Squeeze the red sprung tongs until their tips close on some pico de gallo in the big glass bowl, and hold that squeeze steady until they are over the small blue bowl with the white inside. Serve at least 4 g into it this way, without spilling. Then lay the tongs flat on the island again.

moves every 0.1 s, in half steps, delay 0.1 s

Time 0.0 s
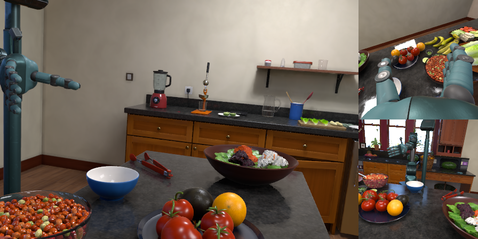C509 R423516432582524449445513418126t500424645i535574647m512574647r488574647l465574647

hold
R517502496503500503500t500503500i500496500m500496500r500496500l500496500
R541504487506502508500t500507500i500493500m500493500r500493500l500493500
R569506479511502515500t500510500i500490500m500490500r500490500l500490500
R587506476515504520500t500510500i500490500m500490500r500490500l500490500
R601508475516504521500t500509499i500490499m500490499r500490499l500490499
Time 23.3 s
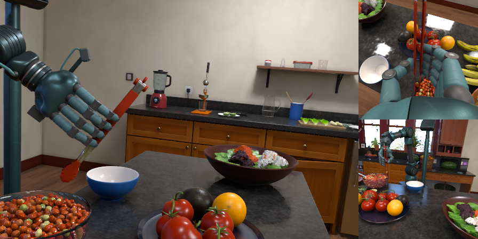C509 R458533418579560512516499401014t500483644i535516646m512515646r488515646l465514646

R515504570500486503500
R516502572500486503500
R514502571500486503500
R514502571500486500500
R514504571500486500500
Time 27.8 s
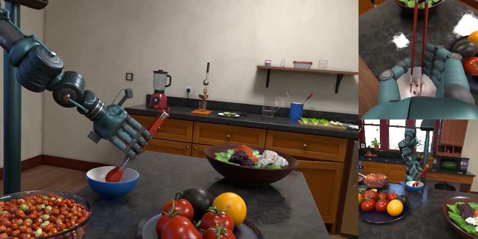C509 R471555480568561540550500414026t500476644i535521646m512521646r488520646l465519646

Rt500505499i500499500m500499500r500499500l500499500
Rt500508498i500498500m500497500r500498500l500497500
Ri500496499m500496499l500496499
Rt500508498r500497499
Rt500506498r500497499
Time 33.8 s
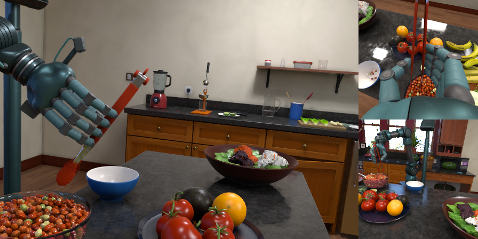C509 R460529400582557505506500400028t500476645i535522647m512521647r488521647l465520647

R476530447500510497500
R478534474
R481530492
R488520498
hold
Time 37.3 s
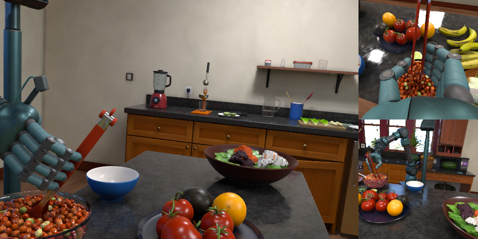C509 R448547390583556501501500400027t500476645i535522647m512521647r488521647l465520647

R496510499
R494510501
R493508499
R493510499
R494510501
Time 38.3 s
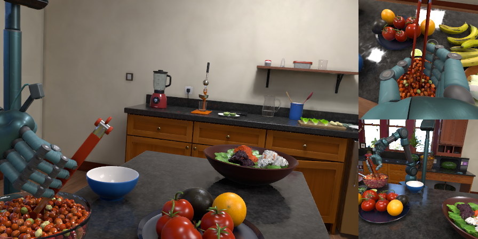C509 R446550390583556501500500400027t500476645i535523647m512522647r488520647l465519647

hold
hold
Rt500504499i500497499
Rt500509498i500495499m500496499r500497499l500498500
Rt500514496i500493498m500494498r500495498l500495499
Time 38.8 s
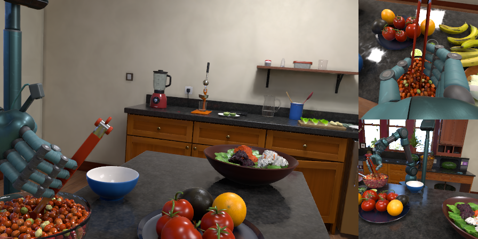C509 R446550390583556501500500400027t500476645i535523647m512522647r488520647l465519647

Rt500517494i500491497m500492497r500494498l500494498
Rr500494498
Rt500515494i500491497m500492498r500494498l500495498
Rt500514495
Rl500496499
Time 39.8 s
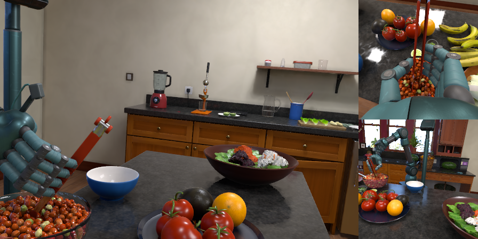C509 R446550390583556500501500400019t500481643i535519646m512518646r488517645l465516646

hold
hold
R500486500
R503472500
R506458499
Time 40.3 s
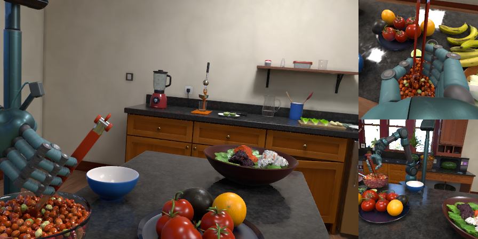C509 R446548390583556500501500400018t500481643i535519646m512518646r488517645l465516646

R507450501
R507444501i500492498m500493498r500495499l500496499
R507446501
R506454499
R506464499
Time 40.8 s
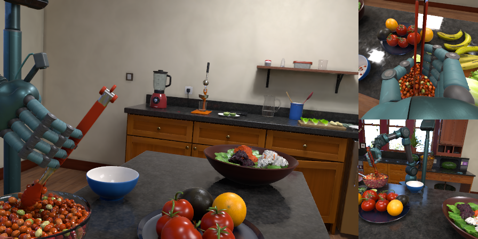C509 R448536390583556500501500400015t500483643i535518646m512517646r488516645l465515646

R503478500
hold
hold
Rt500511496i500492497m500493498r500495498l500496499
hold
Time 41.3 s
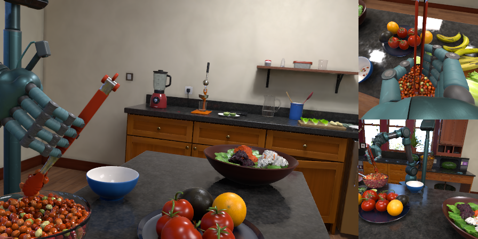C509 R449532390583556500501500400015t500483643i535517646m512516646r488516645l465515646

hold
hold
hold
hold
hold
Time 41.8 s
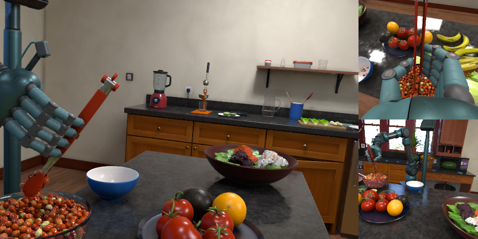C509 R449532390583556500501500400015t500483643i535517646m512516646r488515645l465514646

hold
hold
hold
hold
hold
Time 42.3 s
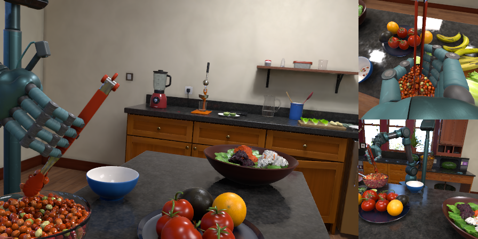C509 R449532390583556500501500400015t500483643i535517646m512516646r488515645l465514646

hold
hold
hold
hold
hold
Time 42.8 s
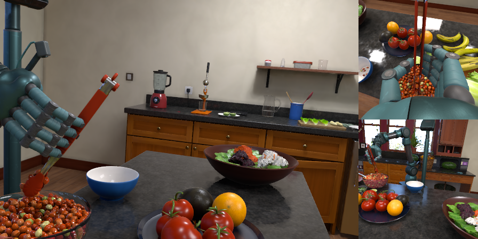C509 R449532390583556500501500400015t500483643i535517646m512516646r488515645l465514646

hold
hold
hold
hold
hold
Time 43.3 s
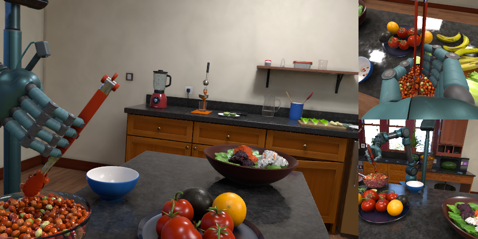C509 R449532390583556500501500400015t500483643i535517646m512516646r488515645l465514646

hold
hold
hold
hold
hold
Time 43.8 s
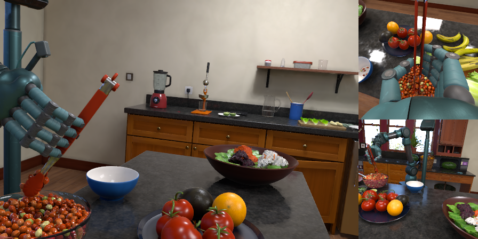C509 R449532390583556500501500400015t500483643i535517646m512516646r488515645l465514646

Rt500511497l500498500
hold
hold
Rt500512496m500493498r500495499l500496499
hold
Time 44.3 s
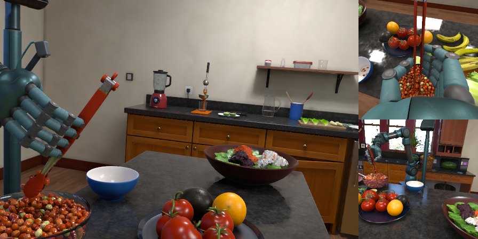C509 R449532390583556500501500400015t500482644i535517645m512516646r488515645l465515646

hold
hold
hold
hold
hold
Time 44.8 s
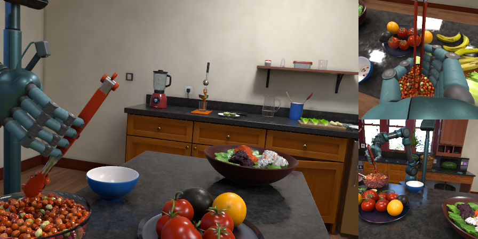C509 R449532390583556500501500400015t500482644i535517645m512515646r488515646l465514646

hold
hold
hold
hold
R502500507
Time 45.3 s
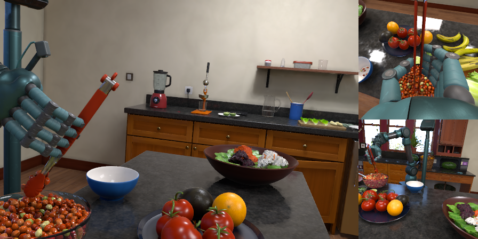C509 R449532390583556500501500400015t500482644i535517645m512515646r488515646l465514646

R504500514500498500500
R505500522500496500500
R507500526500494500500
R508500535499494502500
R509502539500494503500
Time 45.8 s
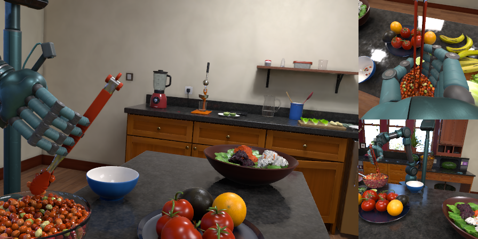C509 R450532395583556503504500400015t500482644i535517645m512515646r488515646l465514646

R512500549500492503500
R512502554500490503500
R514500561500488503500
R516502565500488503500
R518502569499488502500
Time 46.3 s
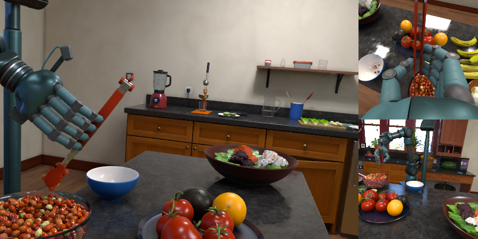C509 R453533409581558510512500401015t500482644i535517645m512515646r488515646l465514646

R517502571499486502500
R517500571500486503500
R516502572500486503500
R517502574502486501500
R517502571500486500500
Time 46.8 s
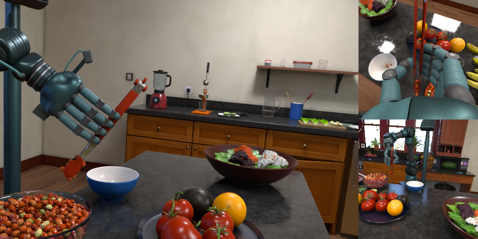C509 R457533428578560519523500403015t500482644i535517645m512515646r488515646l465514646

R517500571500486500500
R517500571500486500500
R518502572502488501500
R518504572500488500500
R517502571500486500500
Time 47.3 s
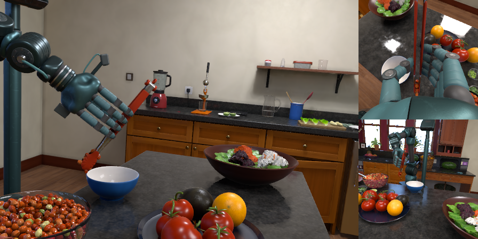C509 R462534447575560528535500406015t500482644i535517645m512515646r488515646l465514646

R517502571501486498500
R517502571501486498500
R516504572501486498500
R517508571501488498500
R516518565501490498500
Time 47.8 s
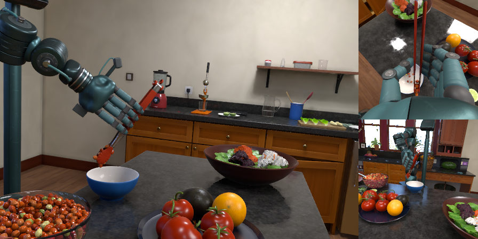C509 R466535466572559537546500411015t500482644i535517645m512515646r488515646l465514646

R512534554501492498500
R509548539500494500500
R507552526
R505552519
R503544513
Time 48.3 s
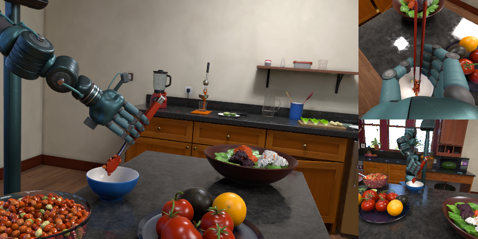C509 R469545478570559541551500414015t500482644i535517645m512515646r488515646l465514646

R503540513
R502532510
R502526507
hold
R500504503
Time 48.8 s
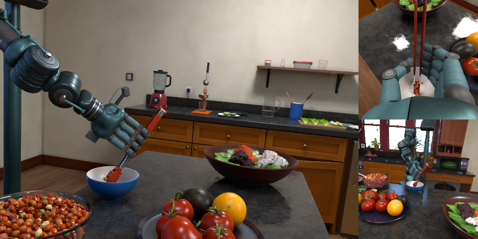C509 R470554480570559541550500414015t500482644i535517645m512515646r488515646l465514646

hold
R500500500
hold
hold
hold
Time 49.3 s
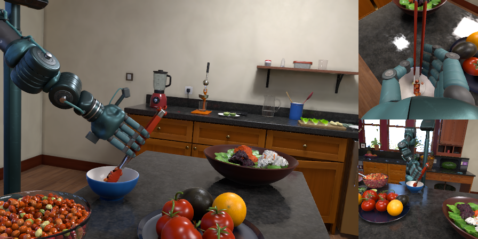C509 R470554480570559541550500414015t500482644i535517645m512515646r488515646l465514646

hold
hold
Rt500510496i500494498l500497499
Rt500504499i500498500m500498500r500498500l500499500
Rt500499500i500501500m500501500r500501500l500501500
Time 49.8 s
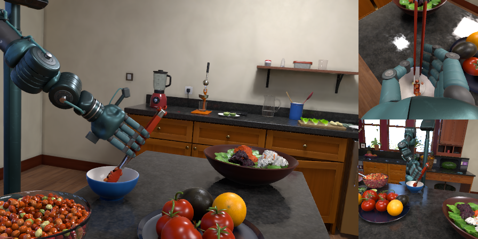C509 R470554480570559541550500414015t500482644i535517645m512515646r488515646l465514646

hold
Rr500501500l500501500
Rt500500499i500500499m500500499
Rt500500499i500501499m500501499r500502499l500502499
hold
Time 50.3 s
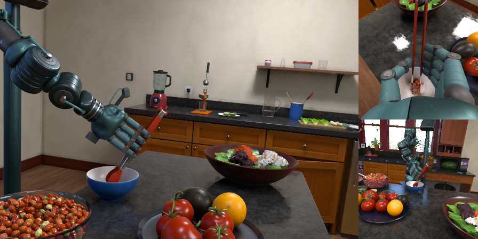C509 R470554480570559541550500414023t500477645i535520646m512518646r488518646l465517647

Ri500501500m500501500
Rt500503499
Rt500504499m500499500
Rt500505499r500498500
Rt500506498i500499499l500498499
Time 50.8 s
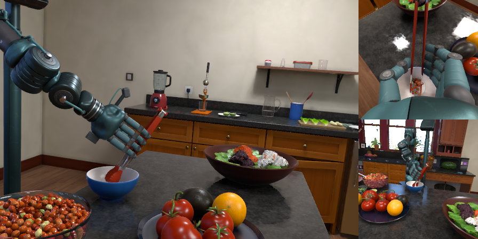C509 R470554480570559541550500414027t500475645i535522646m512521646r488520646l465520646

Rl500497500
Ri500498499m500498499r500497499
Rt500506498i500498500m500497499
Rt500506498l500497499
Rt500506498i500498500r500497499l500497499
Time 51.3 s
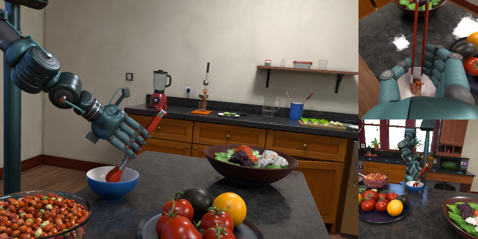C509 R470554480570559541550500414025t500477644i535521645m512520646r488519646l465518647

Rt500506498
hold
Ri500498500m500497500
hold
Rt500505499
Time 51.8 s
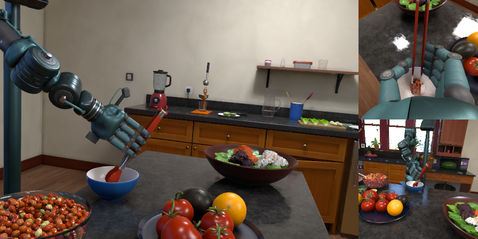C509 R470554480570559541550500414022t500479644i535521646m512519646r488519645l465518646

Ri500498499
hold
Ri500498499r500498500
Rm500498499
hold
